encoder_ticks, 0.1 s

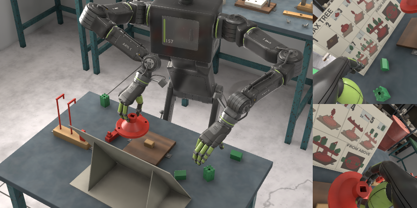R joints 113 14 -117 103 74 -84 124, 499 -66 166, 1 0 -100, 82 -58 1, 30, tips 15 24 124, 24 69 126, 5 67 125, -10 43 56, -22 42 51. L joints 91 56 -98 87 98 -47 -12, 565 260 133, -1 1 -100, -76 65 1, 96, tips 15 12 123, 21 -106 124, 4 -106 125, -13 -107 122, -28 -104 102. Torso joints 469. Base. Camera 1808 512 1327, -74 -27 -61, -34 94 -1
3330,2212,711,3224,2891,1093,3464,30,15,24,124,24,69,126,5,67,125,-10,43,56,-22,42,51,3081,2683,937,3041,3160,1511,1911,96,15,12,123,21,-106,124,4,-106,125,-13,-107,122,-28,-104,102,469,0,0,2048

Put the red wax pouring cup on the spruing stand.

3287,2113,720,3156,2924,1055,3556,15,18,50,115,22,55,121,5,55,120,-11,43,56,-21,42,51,3081,2683,937,3043,3160,1510,1913,96,15,12,123,21,-106,124,4,-106,125,-13,-107,122,-28,-104,102,468,0,0,2048
